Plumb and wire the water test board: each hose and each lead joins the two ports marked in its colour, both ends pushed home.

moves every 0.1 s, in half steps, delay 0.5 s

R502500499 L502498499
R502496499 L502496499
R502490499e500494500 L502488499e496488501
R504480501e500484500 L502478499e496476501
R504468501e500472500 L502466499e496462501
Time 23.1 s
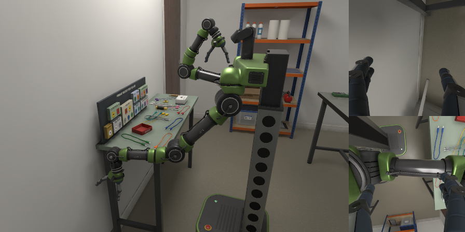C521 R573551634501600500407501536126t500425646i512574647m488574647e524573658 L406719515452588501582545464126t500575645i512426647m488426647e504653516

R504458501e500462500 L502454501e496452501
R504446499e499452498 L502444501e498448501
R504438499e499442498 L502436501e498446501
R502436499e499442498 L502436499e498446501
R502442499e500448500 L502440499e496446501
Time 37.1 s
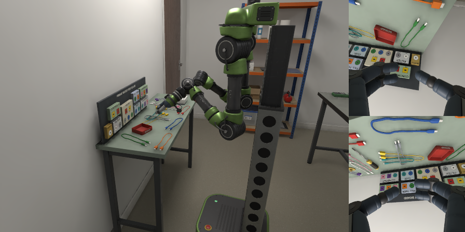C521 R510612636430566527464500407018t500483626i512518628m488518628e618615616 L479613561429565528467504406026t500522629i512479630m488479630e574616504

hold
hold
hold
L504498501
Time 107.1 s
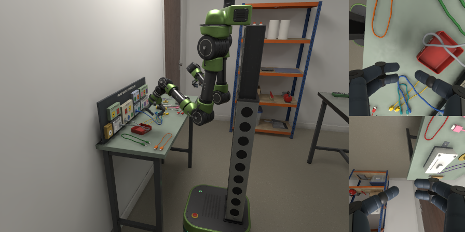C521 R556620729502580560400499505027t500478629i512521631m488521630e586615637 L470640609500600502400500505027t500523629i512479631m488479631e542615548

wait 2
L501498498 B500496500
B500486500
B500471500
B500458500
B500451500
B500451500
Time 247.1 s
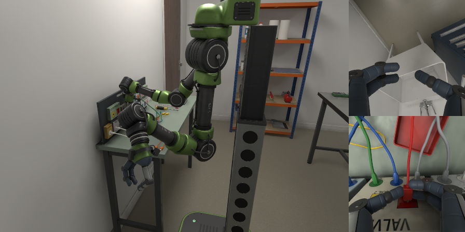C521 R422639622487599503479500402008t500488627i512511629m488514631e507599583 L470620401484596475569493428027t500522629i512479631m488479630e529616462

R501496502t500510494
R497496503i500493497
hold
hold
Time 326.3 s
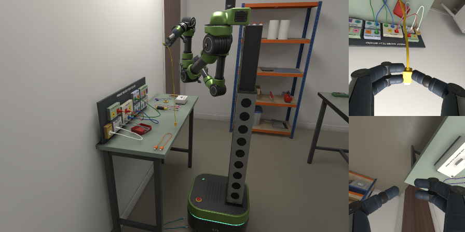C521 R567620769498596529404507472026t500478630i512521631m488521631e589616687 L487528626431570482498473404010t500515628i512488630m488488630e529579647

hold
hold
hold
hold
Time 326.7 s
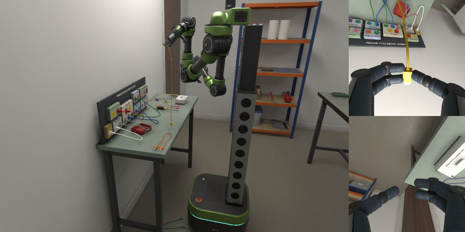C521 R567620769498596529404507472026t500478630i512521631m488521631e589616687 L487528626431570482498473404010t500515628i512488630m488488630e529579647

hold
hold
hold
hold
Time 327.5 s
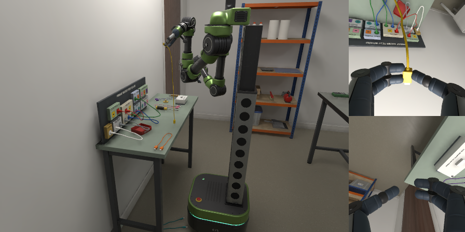C521 R567620769498596529404507472026t500478630i512521631m488521631e589616687 L487528626431570482498473404010t500515628i512488630m488488630e529579647

hold
hold
hold
hold
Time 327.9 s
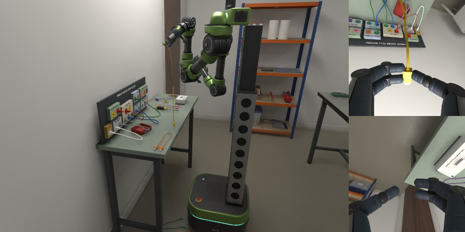C521 R567620769498596529404507472026t500478630i512521631m488521631e589616687 L487528626431570482498473404010t500515628i512488630m488488630e529579647

hold
hold
hold
hold
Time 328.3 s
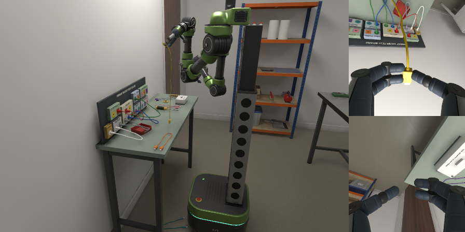C521 R567620769498596529404507472026t500478630i512521631m488521631e589616687 L487528626431570482498473404010t500515628i512488630m488488630e529579647

hold
hold
hold
hold
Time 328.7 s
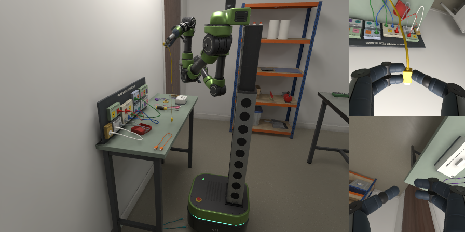C521 R567620769498596529404507472026t500478630i512521631m488521631e589616687 L487528626431570482498473404010t500515628i512488630m488488630e529579647

hold
hold
hold
hold
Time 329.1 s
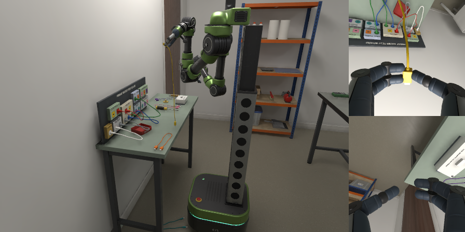C521 R567620769498596529404507472026t500478630i512521631m488521631e589616687 L487528626431570482498473404010t500515628i512488630m488488630e529579647

hold
hold
hold
hold
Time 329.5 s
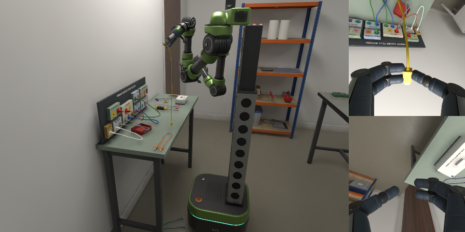C521 R567620769498596529404507472026t500478630i512521631m488521631e589616687 L487528626431570482498473404010t500515628i512488630m488488630e529579647

hold
hold
hold
hold
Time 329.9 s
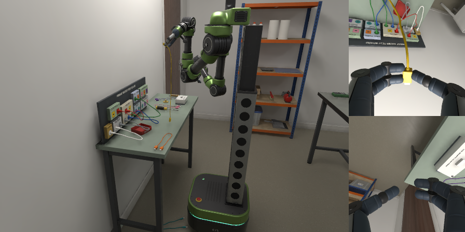C521 R567620769498596529404507472026t500478630i512521631m488521631e589616687 L487528626431570482498473404010t500515628i512488630m488488630e529579647

hold
hold
hold
hold
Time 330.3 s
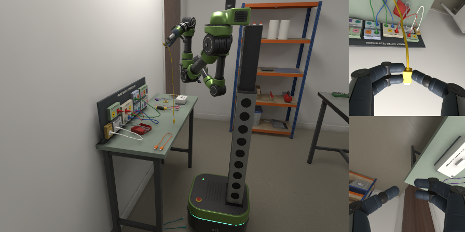C521 R567620769498596529404507472026t500478630i512521631m488521631e589616687 L487528626431570482498473404010t500515628i512488630m488488630e529579647

hold
hold
hold
hold
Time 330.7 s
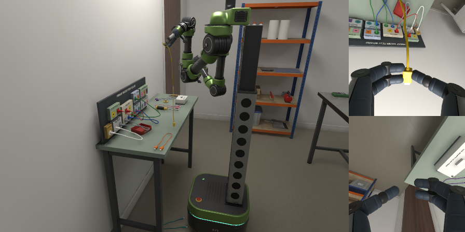C521 R567620769498596529404507472026t500478630i512521631m488521631e589616687 L487528626431570482498473404010t500515628i512488630m488488630e529579647

hold
hold
hold
hold
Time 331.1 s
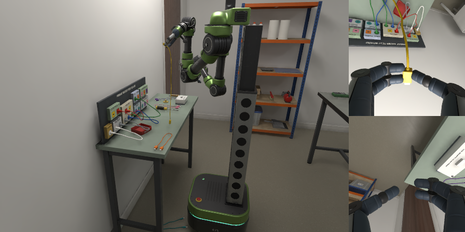C521 R567620769498596529404507472026t500478630i512521631m488521631e589616687 L487528626431570482498473404010t500515628i512488630m488488630e529579647

hold
hold
hold
hold
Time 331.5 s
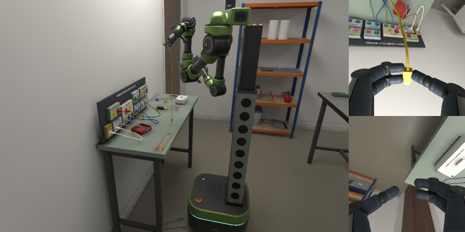C521 R567620769498596529404507472026t500478630i512521631m488521631e589616687 L487528626431570482498473404010t500515628i512488630m488488630e529579647

hold
hold
hold
hold
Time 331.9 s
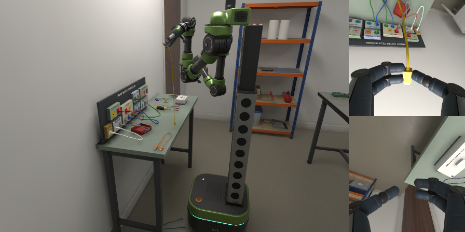C521 R567620769498596529404507472026t500478630i512521631m488521631e589616687 L487528626431570482498473404010t500515628i512488630m488488630e529579647

hold
hold
hold
hold
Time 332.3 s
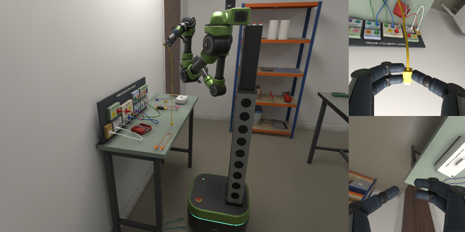C521 R567620769498596529404507472026t500478630i512521631m488521631e589616687 L487528626431570482498473404010t500515628i512488630m488488630e529579647

hold
hold
hold
hold
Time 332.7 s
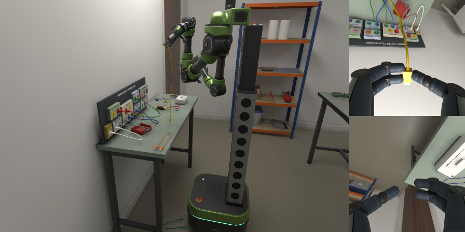C521 R567620769498596529404507472026t500478630i512521631m488521631e589616687 L487528626431570482498473404010t500515628i512488630m488488630e529579647

hold
hold
hold
hold
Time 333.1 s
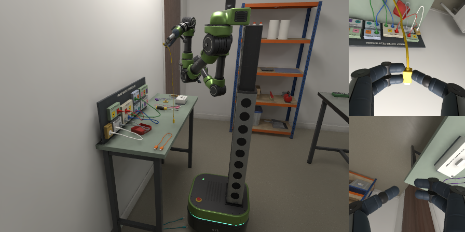C521 R567620769498596529404507472026t500478630i512521631m488521631e589616687 L487528626431570482498473404010t500515628i512488630m488488630e529579647

hold
hold
hold
hold
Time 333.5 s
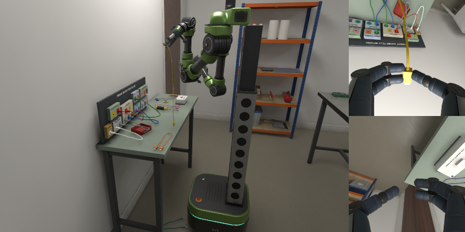C521 R567620769498596529404507472026t500478630i512521631m488521631e589616687 L487528626431570482498473404010t500515628i512488630m488488630e529579647

hold
hold
hold
hold
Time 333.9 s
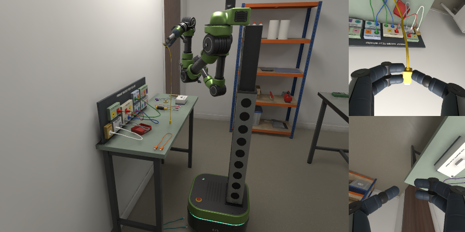C521 R567620769498596529404507472026t500478630i512521631m488521631e589616687 L487528626431570482498473404010t500515628i512488630m488488630e529579647

hold
hold
hold
hold
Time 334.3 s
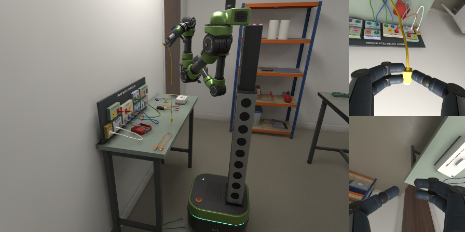C521 R567620769498596529404507472026t500478630i512521631m488521631e589616687 L487528626431570482498473404010t500515628i512488630m488488630e529579647

hold
hold
hold
Lt500491497i500511492
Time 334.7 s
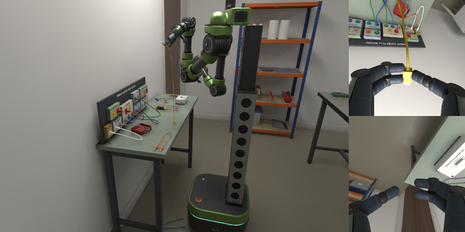C521 R567620769498596529404507472026t500478630i512521631m488521631e589616687 L487528626431570482498473404010t500515628i512488630m488488630e529579647

hold
hold
hold
hold
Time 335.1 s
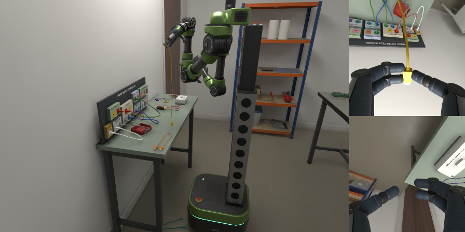C521 R567620769498596529404507472026t500478630i512521631m488521631e589616687 L487528626431570482498473404010t500515628i512488630m488488630e529579647

hold
hold
hold
hold
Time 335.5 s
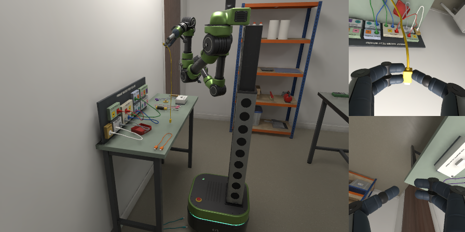C521 R567620769498596529404507472026t500478630i512521631m488521631e589616687 L487528626431570482498473404010t500516629i512488630m488488630e529579647

hold
hold
hold
hold
